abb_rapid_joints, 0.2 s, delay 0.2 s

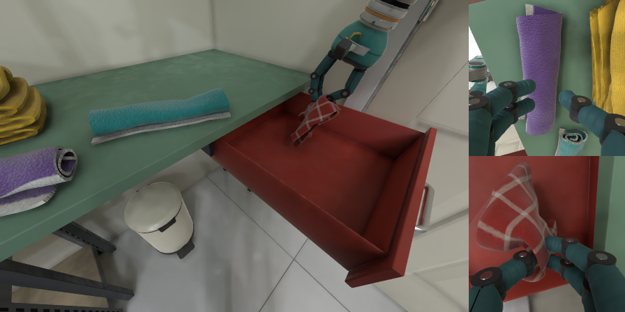R joints 102 78 -122 102 97 -36 15, 485 -350 865, 25 11 -96, 88 40 27, 0, tips 0 -12 147, 12 5 146, -12 4 147. L joints 119 89 -112 127 99 -68 -115, 374 297 998, 10 2 -100, 98 15 10, 25, tips 0 22 145, 12 -20 146, -12 -20 147. Torso joints 482. Base. Head -18 45. Camera 186 -25 1039, 67 -22 -71, -31 -95 0
T_ROB_R: MoveAbsJ [102.4,78.5,-122.1,102.3,96.5,-35.9,14.6], vmax, fine, tool0;
T_ROB_R: g_MoveTo 0.0;
T_ROB_R: Set_thumb [0.0,-11.7,147.1];
T_ROB_R: Set_index [11.5,5.1,146.4];
T_ROB_R: Set_middle [-11.5,4.4,147.5];
T_ROB_L: MoveAbsJ [119.1,89.5,-112.1,127.1,98.5,-68.3,-115.5], vmax, fine, tool0;
T_ROB_L: g_MoveTo 24.6;
T_ROB_L: Set_thumb [0.0,21.6,145.4];
T_ROB_L: Set_index [11.5,-19.9,146.2];
T_ROB_L: Set_middle [-11.5,-20.3,146.5];
Set_torso [481.9];
Set_base [0.0,0.0,0.0];
Set_head [-18.1,45.0];

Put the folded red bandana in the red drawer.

T_ROB_R: MoveAbsJ [100.1,79.0,-123.1,103.4,93.6,-33.8,16.0], vmax, fine, tool0;
T_ROB_R: Set_thumb [0.0,6.5,138.2];
T_ROB_R: Set_index [11.5,-5.1,141.7];
T_ROB_R: Set_middle [-11.5,-8.5,141.6];
T_ROB_L: g_MoveTo 24.3;
T_ROB_L: Set_thumb [0.0,21.1,145.3];
T_ROB_L: Set_index [11.5,-20.0,146.1];
T_ROB_L: Set_middle [-11.5,-20.9,146.5];
Set_base [0.1,0.0,0.0];
